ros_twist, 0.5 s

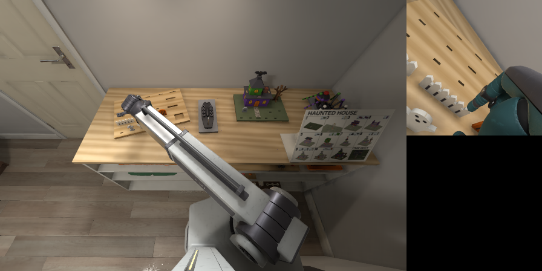R 609 502 108, 3 -12 -99, 97 25 0, 10, tips 21 27 123, 21 74 124, 5 29 74, -8 26 70, -18 29 63. Base. Head 0 57. Camera 23 173 799, 54 0 -84, 0 -100 0

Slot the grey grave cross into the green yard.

twist: {linear: {x: -0.070, y: 0.154, z: -0.011}, angular: {x: 0.05, y: -0.01, z: 0.07}}
gripper: {position: 0.009}
thumb: {thumb_x: 0.000, thumb_y: 0.000, thumb_z: 0.000}
index: {index_x: 0.000, index_y: 0.000, index_z: 0.000}
middle: {middle_x: 0.000, middle_y: 0.000, middle_z: 0.000}
ring: {ring_x: 0.000, ring_y: 0.000, ring_z: 0.000}
little: {little_x: 0.000, little_y: 0.000, little_z: 0.000}
cmd_vel: {linear: {x: 0.000, y: 0.000}, angular: {z: 0.000}}
head: {pan: 0.00, tilt: 0.00}
